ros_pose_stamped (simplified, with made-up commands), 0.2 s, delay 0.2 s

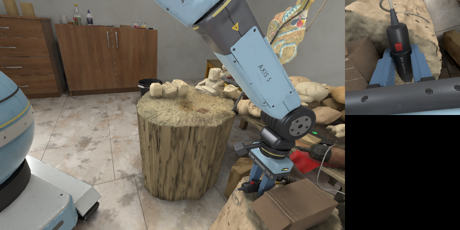R 936 322 427, 0 0 -100, -60 80 0, 30. Camera 824 -108 818, -33 83 -45, 92 40 6
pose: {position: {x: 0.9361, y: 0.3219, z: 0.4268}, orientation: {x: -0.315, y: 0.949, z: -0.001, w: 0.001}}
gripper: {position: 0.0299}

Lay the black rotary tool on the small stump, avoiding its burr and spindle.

pose: {position: {x: 0.9362, y: 0.3222, z: 0.4167}, orientation: {x: -0.315, y: 0.949, z: -0.001, w: 0.000}}
gripper: {position: 0.0004}
